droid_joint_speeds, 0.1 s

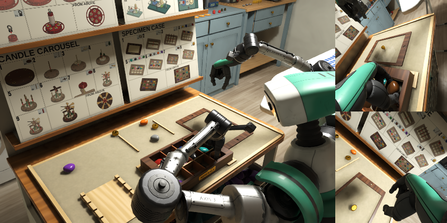R joints 140 56 -86 105 85 -87 49, 580 -202 184, 2 1 -100, 100 0 2, 19, tips 15 23 124, 15 71 125, 6 43 74, -9 40 66, -21 39 59. L joints 135 55 -93 138 89 -60 39, 411 33 47, -1 -1 -100, -65 76 0, 16, tips 15 -24 124, 15 -65 125, 7 -45 63, -10 -42 56, -22 -42 51. Torso joints 82. Base. Camera -51 763 709, 60 -62 -50, -72 -70 1

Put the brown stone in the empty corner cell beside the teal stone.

[0.00, 0.00, 0.00, 0.00, 0.00, 0.00, 0.00, 0.80, 0.000, 0.000, 0.000, 0.000, 0.000, 0.000, 0.000, 0.000, 0.000, 0.000, 0.000, 0.000, 0.000, 0.000, 0.000, 0.01, 0.01, 0.01, -0.01, 0.02, -0.01, -0.01, 0.82, 0.000, 0.000, 0.000, 0.000, -0.014, 0.002, 0.000, 0.000, 0.000, 0.000, 0.000, 0.000, 0.000, 0.000, 0.000, 0.000, 0.000, 0.000, 0.00]
